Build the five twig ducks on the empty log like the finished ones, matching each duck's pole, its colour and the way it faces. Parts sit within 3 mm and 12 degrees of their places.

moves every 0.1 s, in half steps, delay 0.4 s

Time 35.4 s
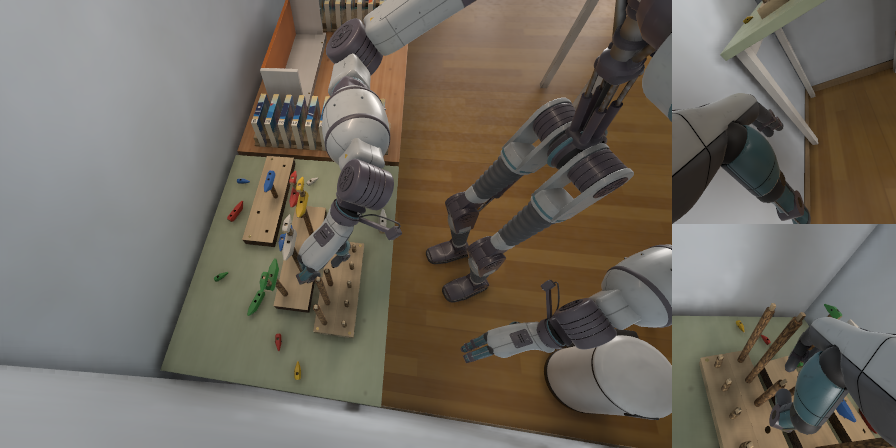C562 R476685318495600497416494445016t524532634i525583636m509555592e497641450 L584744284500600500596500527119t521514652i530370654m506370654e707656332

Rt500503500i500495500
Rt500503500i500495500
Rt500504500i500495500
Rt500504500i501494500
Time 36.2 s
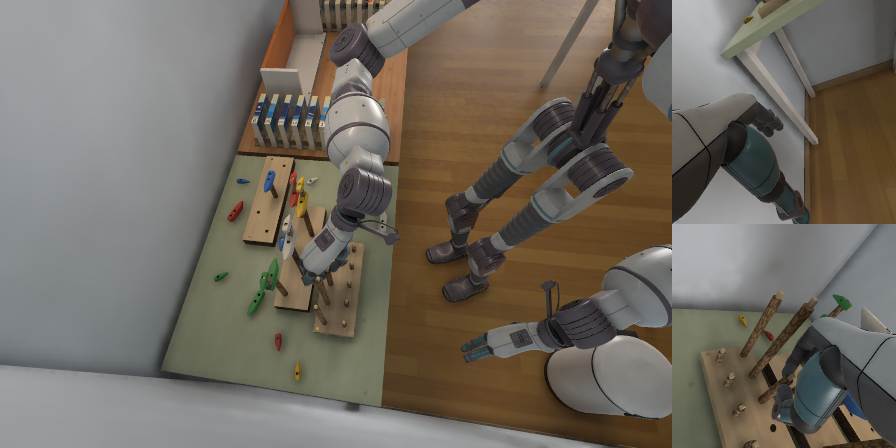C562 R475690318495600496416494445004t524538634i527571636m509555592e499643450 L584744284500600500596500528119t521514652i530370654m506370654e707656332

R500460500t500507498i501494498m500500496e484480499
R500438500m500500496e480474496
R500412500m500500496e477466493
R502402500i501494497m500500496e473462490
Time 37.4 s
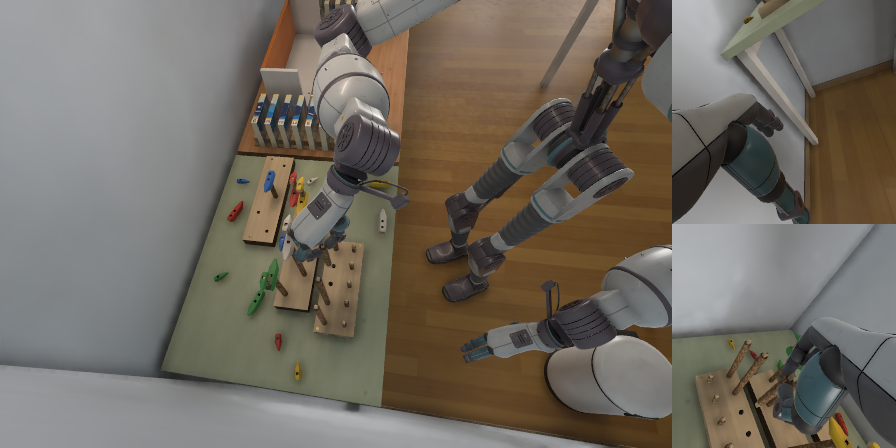C562 R476656321494600496416493445001t524540633i527569636m509554581e490629450 L583744283500600500596500528119t521514652i530370654m506370654e707656332

R403478574e508468577
R382496565500498498500e510476568
R362520555e512486551
R354540545e509496535
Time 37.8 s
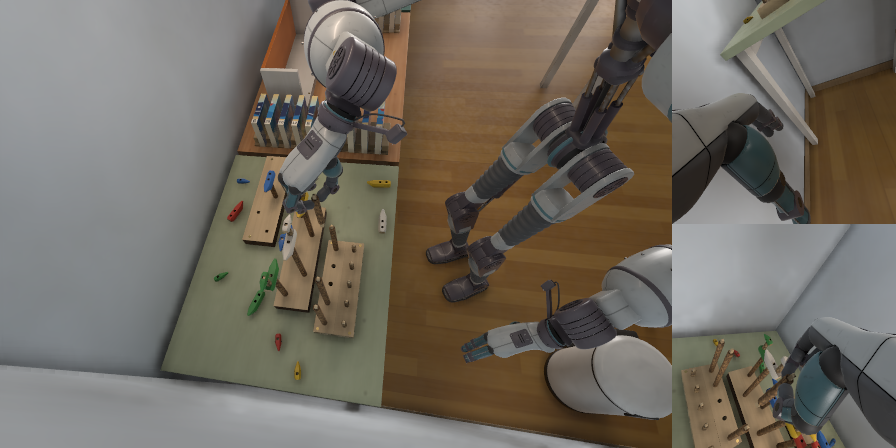C562 R473638338494600496416493445002t524540633i527569636m509555579e487620465 L584744284500600500596500527119t521514652i530370654m506370654e707656332

R373566531e511510517
R408590520e515526507
R451604508e520538504
R481606502e522544503
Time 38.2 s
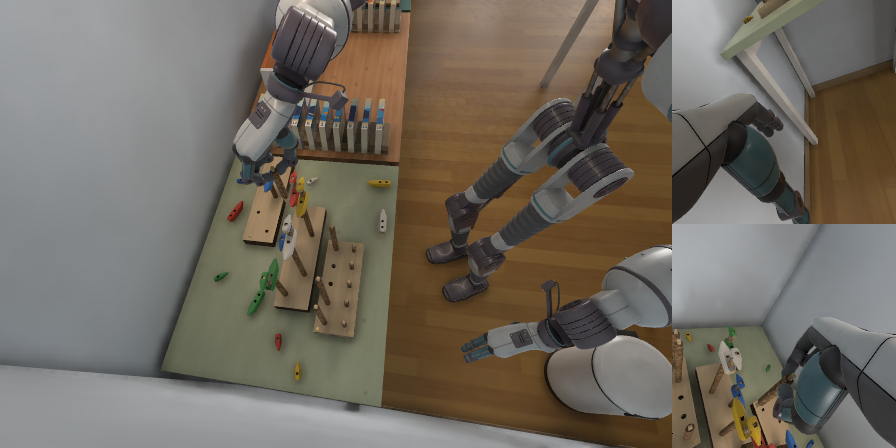C562 R446638353496600497417495445002t524540633i527569636m509555579e489614480 L584744284500600500596500528119t521514652i530370654m506370654e707656332

R500610500e524548501
R502606498e524544501
R502596498e521538498
R500580498e517532497
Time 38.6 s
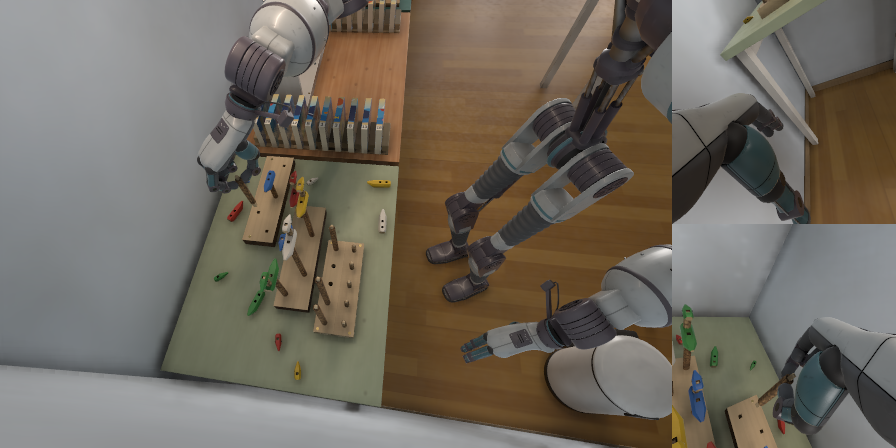C562 R429653357496600497417495445002t524540633i527569636m509555579e492618481 L583744284500600500596500528119t521514652i530370654m506370654e707656332

R500552500
R502528500
R500508500
hold
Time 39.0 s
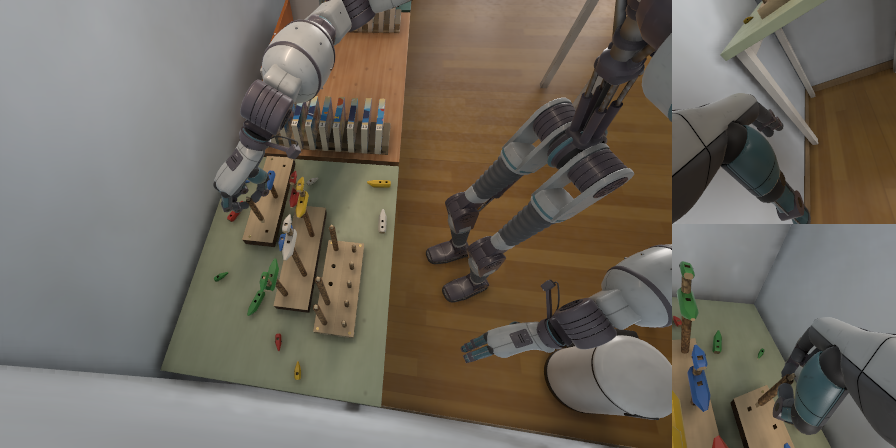C562 R429674357496600497417495444002t524540633i527569636m509555579e496627481 L584744284500600500596500527119t521514652i530370654m506370654e707656332

hold
hold
R500502500500504500500t502506498m500501499
R496506499500508500500
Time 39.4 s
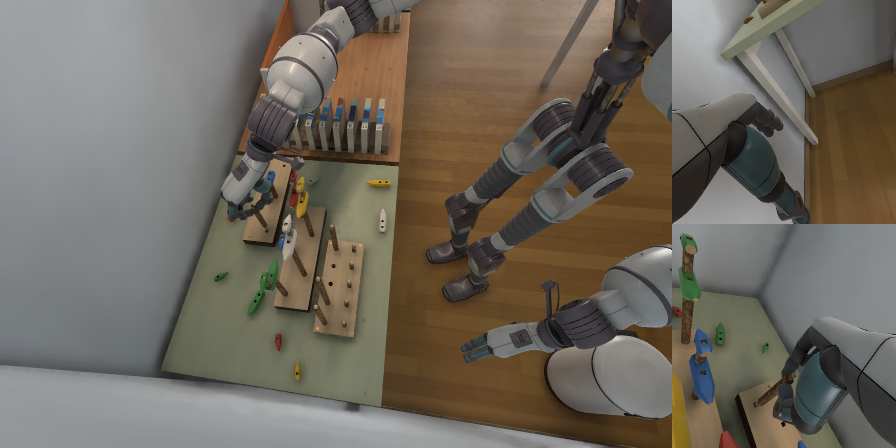C562 R429681357495600497417494445002t524540633i527569636m509555579e498630480 L584744284500600500596500528119t521514652i530370654m506370654e707656332

R495510497500510500500
R495512497500508500500
R498512498
R500510500
R502510500500500502500
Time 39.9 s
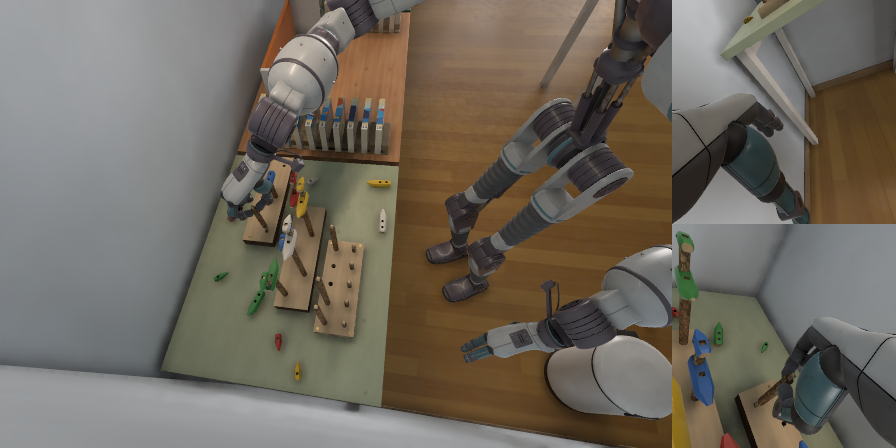C562 R429682357495600497416494447002t524540633i527569636m509556579e498630480 L584744284500600500596500527119t521514652i530370654m506370654e707656332

R504510501499500504500
R505512503497500505500
R504512503
R502512502
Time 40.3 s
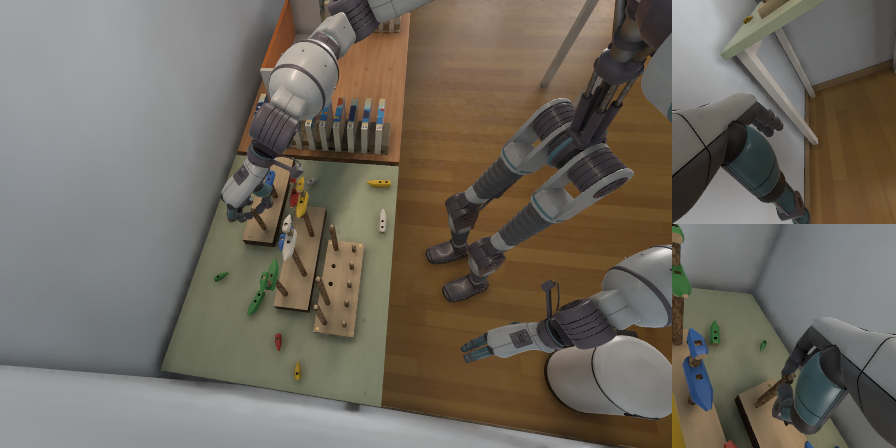C562 R428684357495600497414494450002t524540633i527569636m509556578e498632479 L584744284500600500596499528119t521514652i530370654m506370654e707656332

R500512500
R500512500
R500512498
hold
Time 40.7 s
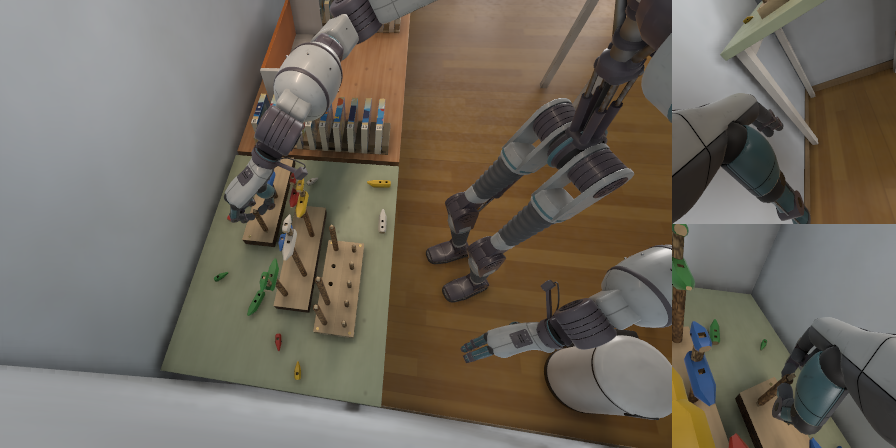C562 R429687357492600495414491450002t524540633i527569636m509556578e500634480 L584744284500600500596500527119t521514652i530370654m506370654e707656332

hold
hold
Rt501503499i501497498
R500500502t500499500i500499500
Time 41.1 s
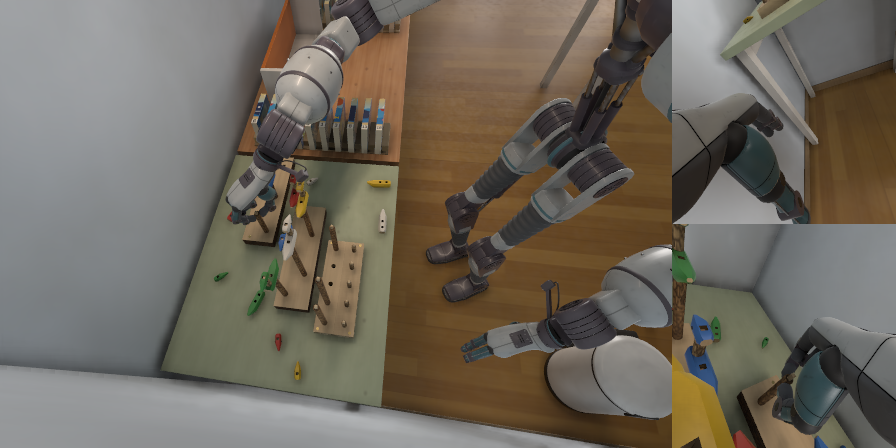C562 R429689357492600495414491450002t524540633i527569636m509556578e501635479 L584744284500600500596500528119t521514652i530370654m506370654e707656332

Ri500501500
R500500500t500499500
Rt500499500i500501500
Rt500498500i500502500
R496494501502496500500t500494501i499506500m500500501
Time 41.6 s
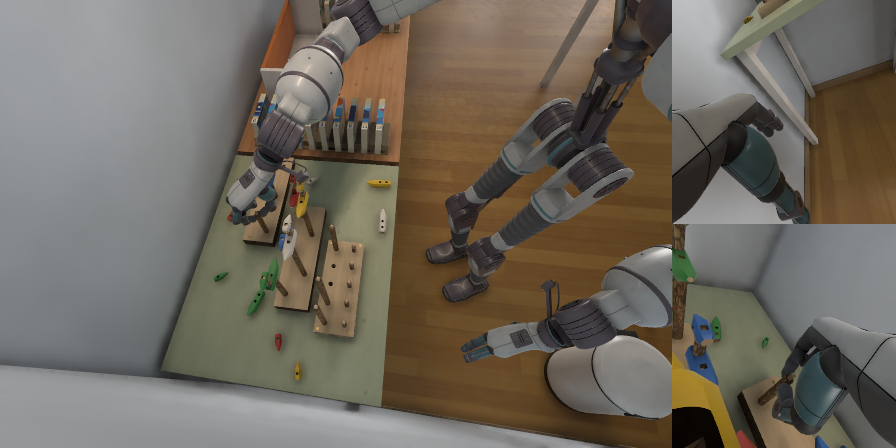C562 R429689357492600495414491450004t524539633i527570636m509556578e501635480 L584744284500600500596500528119t521514652i530370654m506370654e707656332

R491486506504488503500t500491501i498513499m500499507
R477476514509470506500t500490501i498513499m500498509
R465476521512452509500t500491501i498513500m500498509e472440525
R453482529514440513500t499492504i499510500m500500507e472432527
R450494533513434515500t499495502m500500505e477436524
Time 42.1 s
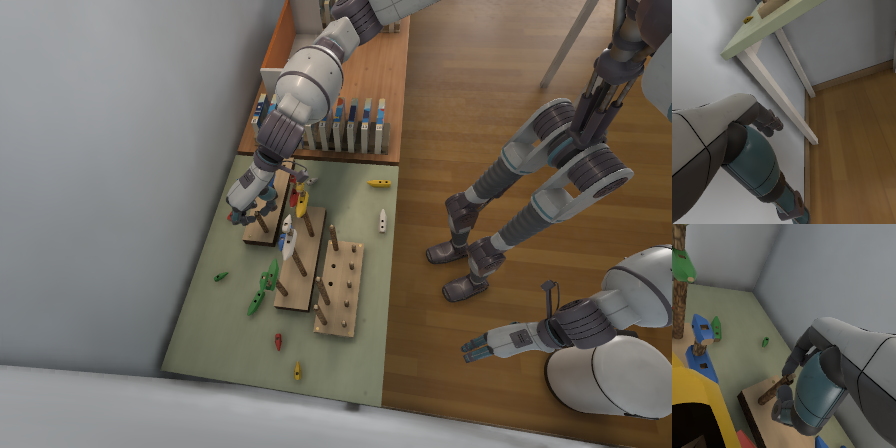C562 R429689357492600496414491449008t524536633i527573636m509556579e500635480 L584744284500600500596499528119t521514652i530370654m506370654e707656332

R451506531511436517500t500499500m500500504e476438516
R455516528509442516500t501501497m500500502e480448510
R459526528507448514500t501502497e485466503
R462532527505450513500e493486496
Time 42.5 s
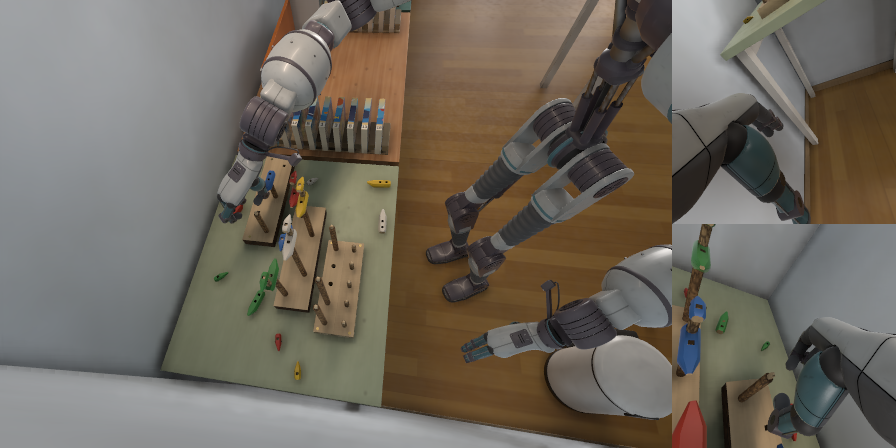C562 R421685362485599501439492421028t524523636i525590635m509554590e495621485 L584744284500600500596500528119t521514652i530370654m506370654e707656332

R462540525501454515500e498506489
R466550524501456515500
R468558524501456515500
R469560522499458514500
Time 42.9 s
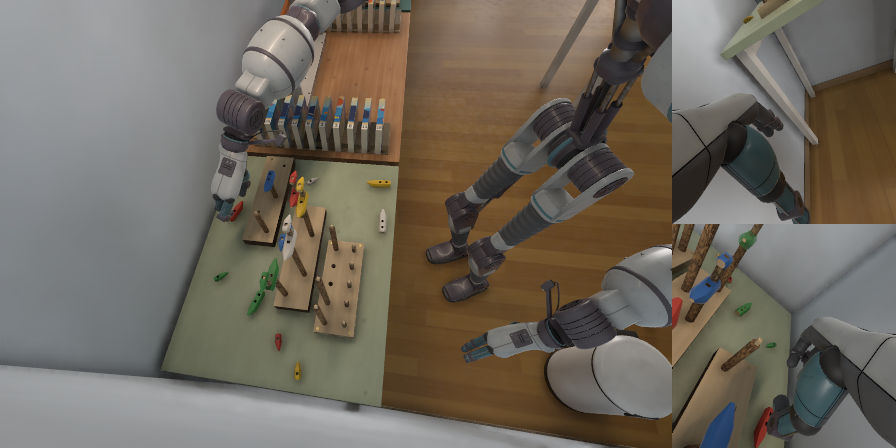C562 R412688368474596500476493403029t524524634i525592635m509554593e491614485 L584744284500600500596499528119t521514652i530370654m506370654e707656332

R471570521500460512500
R478560516500472510500
R488538508501486506500
R495514503
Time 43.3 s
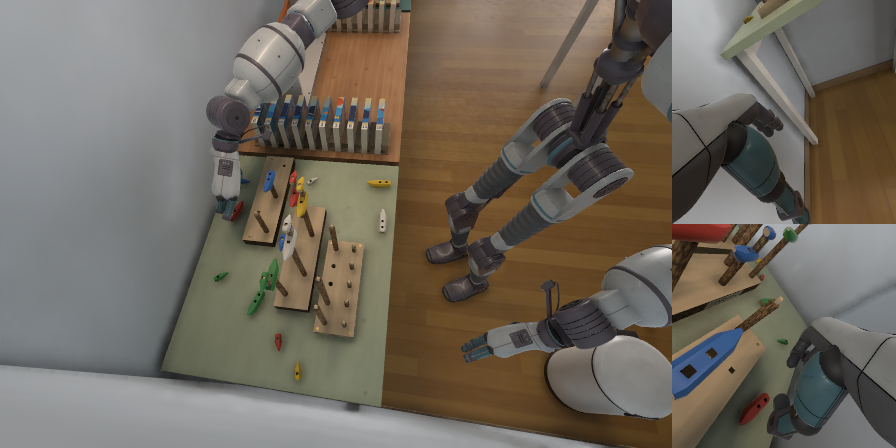C562 R406697372466594492504493400028t524524633i525592635m509554593e492618482 L584744284501600500596499527119t521514652i530370654m506370654e707656332

hold
hold
hold
R500502500
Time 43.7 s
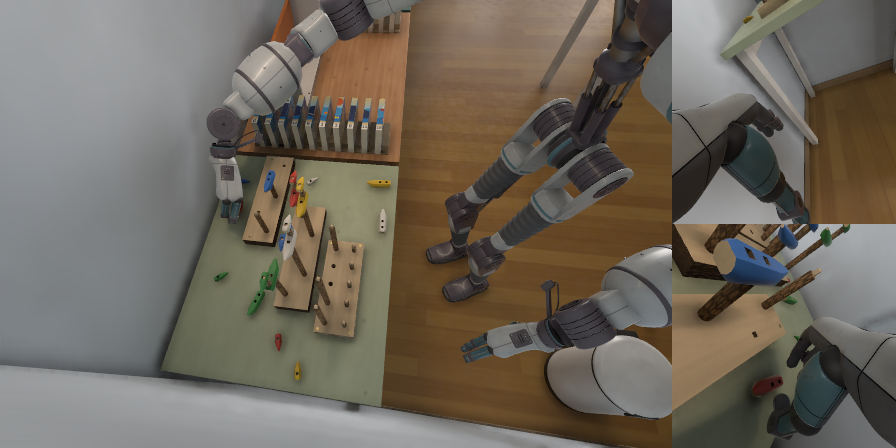C562 R401708375463591484525493403028t524524633i525592635m509554593e494627475 L583744284501600500596499528119t521514652i530370654m506370654e707656332

R500512500
R502522500
R502530500e502510490
R500530500e502508488
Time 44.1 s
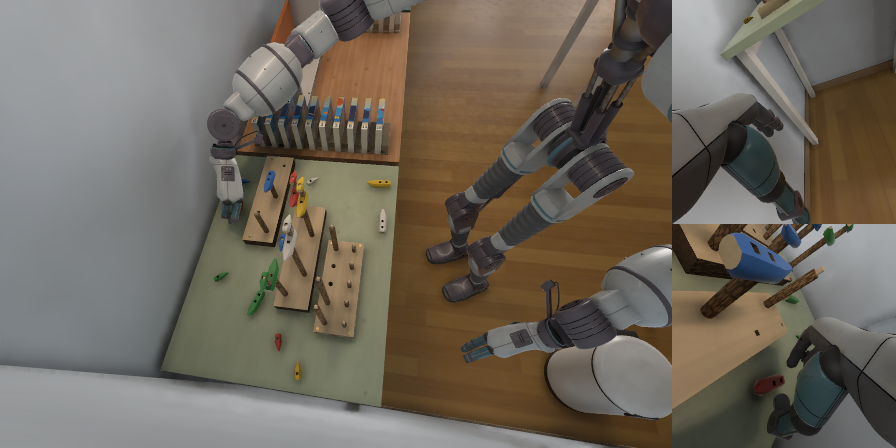C562 R401709375463591484525494403028t524524633i525592635m509554593e494627475 L584744284500600500596500528119t521514652i530370654m506370654e707656332

R498522502
R500516500
R500508500
hold
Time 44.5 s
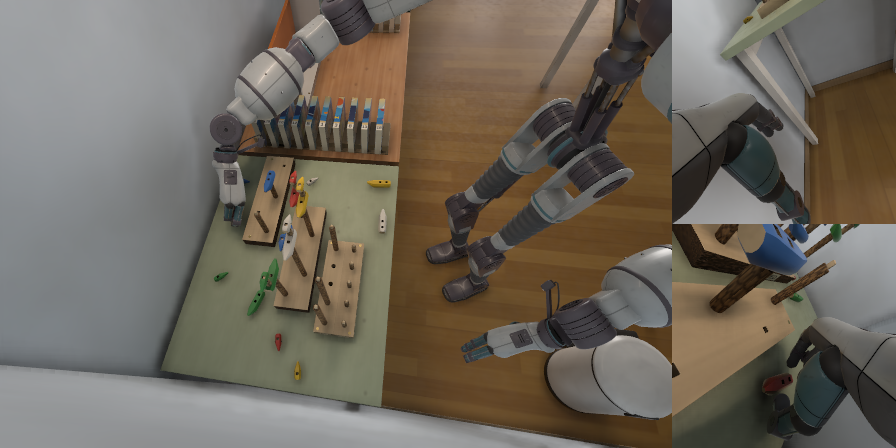C562 R401714375463591484525494403028t524524633i525592635m509554593e494629473 L584744284500600500596500528119t521514652i530370654m506370654e707656332

hold
hold
Rt500502500i500497500
Rt500504500i500495500
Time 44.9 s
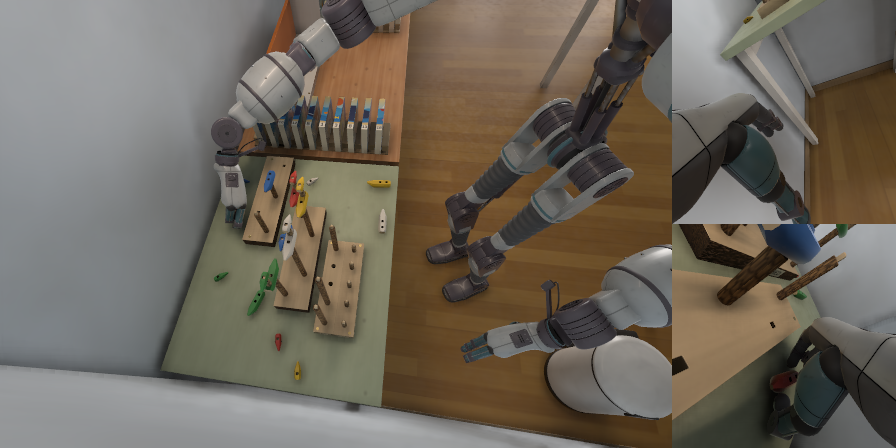C562 R401716375463591485525494403028t524524633i525592635m509554593e495630472 L584744284500600500596500527119t521514652i530370654m506370654e707656332

hold
Rt500505500i500495500
Ri500495500
Ri500495500
Rt500502500i500495500
Rt500502500i500495500
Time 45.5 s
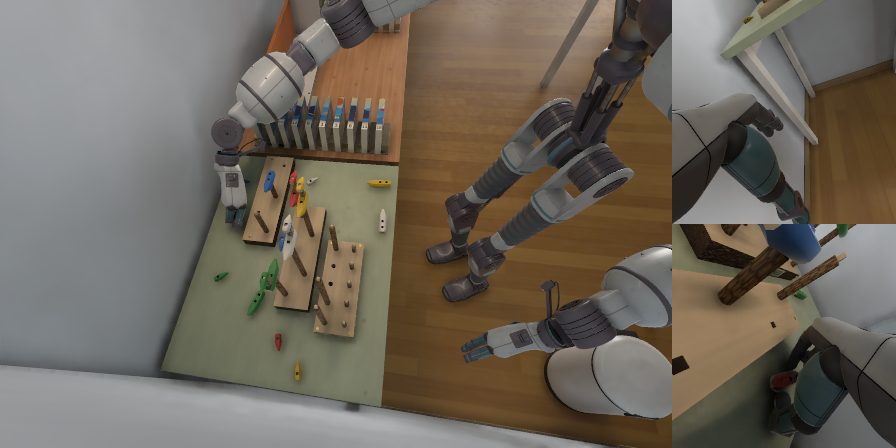C562 R401716375463591485525494403023t524528633i525587635m509554593e495630472 L584744284500600500596500528119t521514652i530370654m506370654e707656332

Rt500503500i500495500
Rt500504500i500495500
Rt500504500i500495500
Rt500504500i500495500
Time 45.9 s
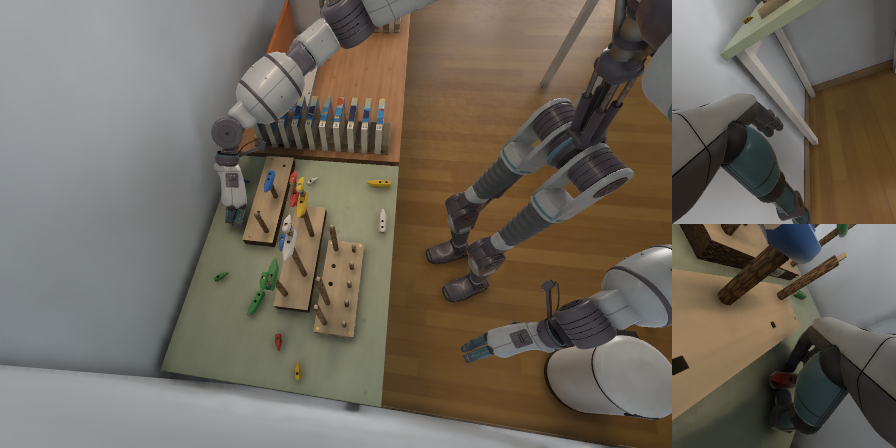C562 R401716375463591485525494403015t524532633i526581635m509554593e495630472 L584744284500600500596500528119t521514652i530370654m506370654e707656332

Rt500500499i500499499
Rt501503498i501496497m500500497
Rt501506497i501493496m500499496
hold
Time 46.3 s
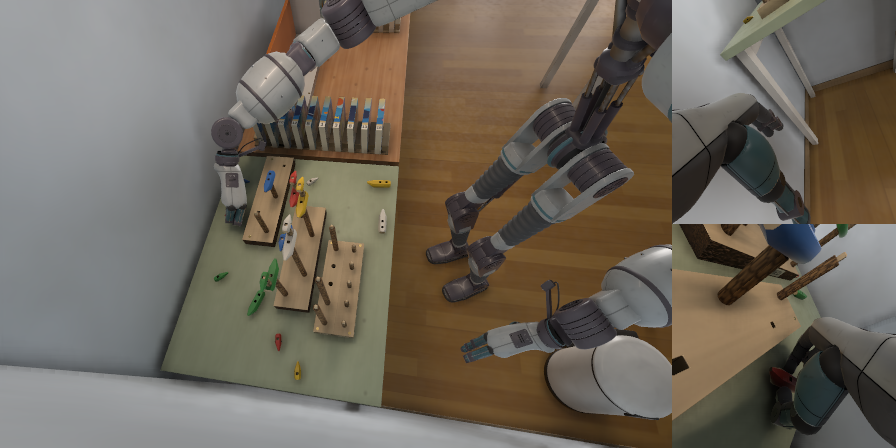C562 R401716375463591485525494403010t524535633i526576636m509554593e495630472 L584744284500600500596500528119t521514652i530370654m506370654e707656332

Rt500507498i501492497m500500496
Rt500507498m500500496
Rm500500496
Rt500507498i501491496m500500496
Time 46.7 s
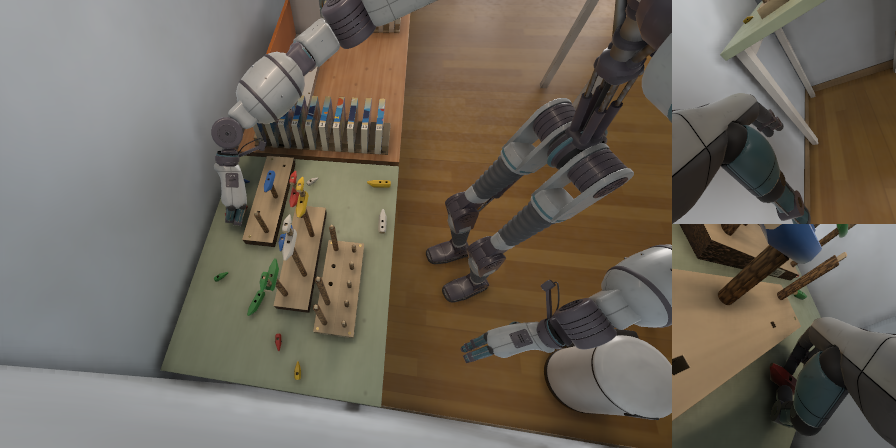C562 R401716375463591485525494403007t525537632i527575635m509554589e495630472 L584744284500600500596500528119t521514652i530370654m506370654e707656332

Rm500500496
R500496500
R500490500m500500497
R500470500
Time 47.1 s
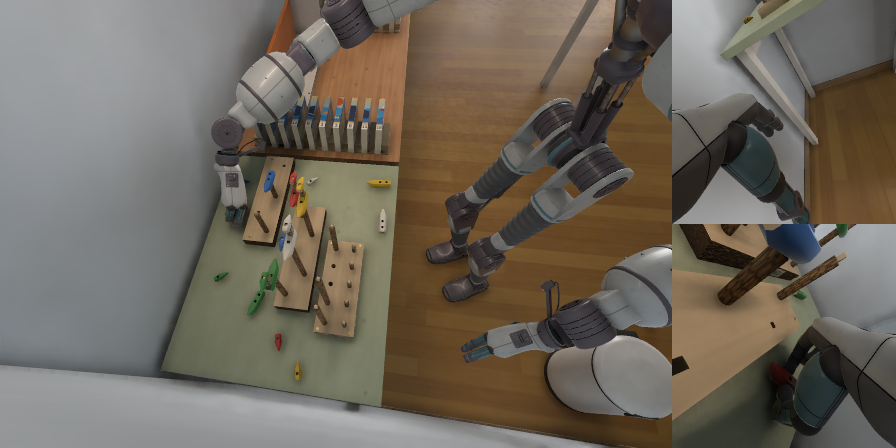C562 R401716375463591484525494403007t524537632i527575635m509554584e495630472 L584744284500600500596500528119t521514652i530370654m506370654e707656332

R500444500m500501498
R505416497500492500500e490460531
R517398489500482500500e484454527
R537392477500464500500m500501499e483456515
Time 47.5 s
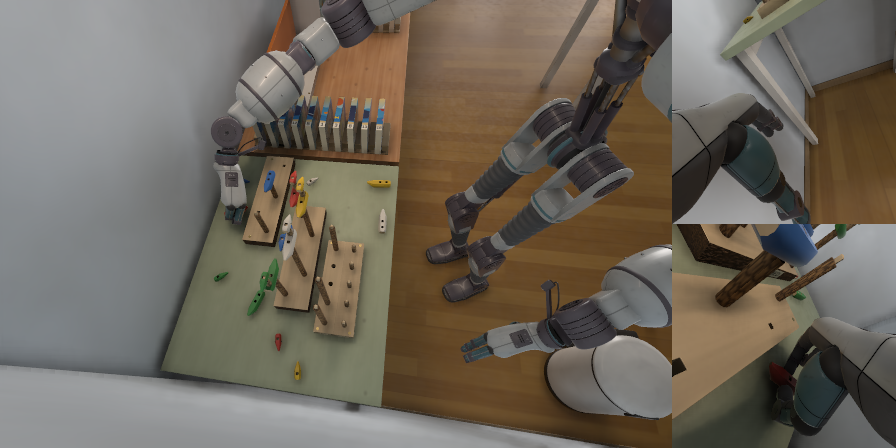C562 R401714375463591485525494403007t524537633i527575635m509554581e494629473 L584744284500600500596499528119t521514652i530370654m506370654e707656332

R559390461500440498500e478460489
R574400448500420498500e470464459
R584420438500410498500e465470431
R582444437500410498500e465476413
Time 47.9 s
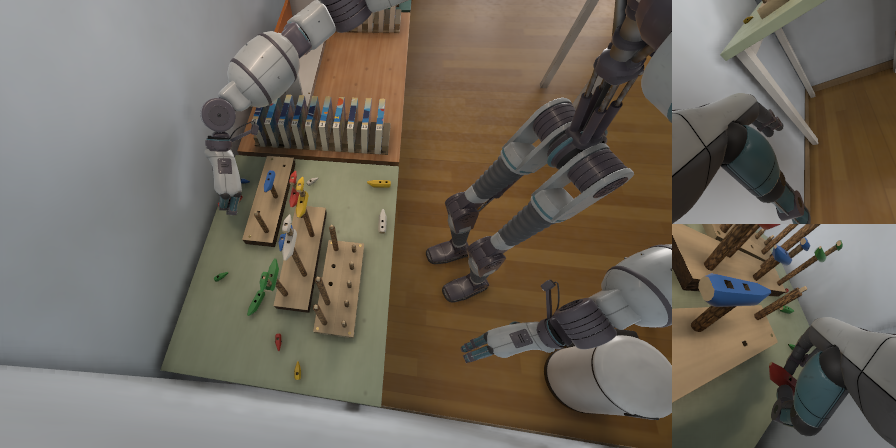C562 R403697373463591482533494406007t524537633i527575635m509555580e493623478 L584744284500600500596500527119t521514652i530370654m506370654e707656332

R573470442501418496500e471482406
R556490457501438496500e478490418
R536500473501460496500e487494444
R517496487500480498500e494494470
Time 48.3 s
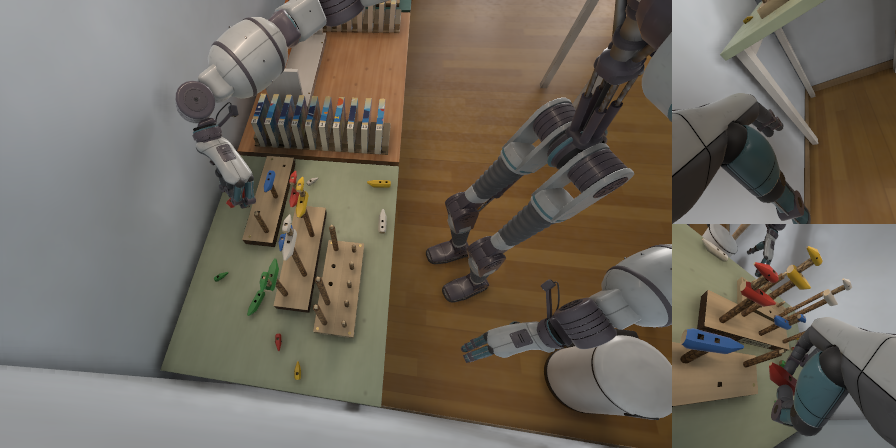C562 R421677361481591463582495443007t524537633i527575635m509556579e486614468 L584744284500600500596500528119t521514652i530370654m506370654e707656332

hold
hold
hold
hold
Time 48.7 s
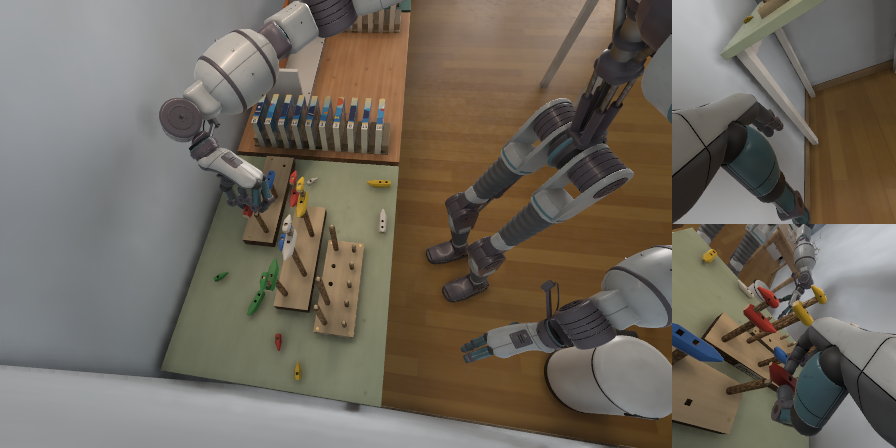C562 R430676354494591459596493472007t524537633i527575635m509556579e483613457 L584744283501600500596499528119t521514652i530370654m506370654e707656332

hold
R500502500
R500506500502498498500
R500510500503496496500
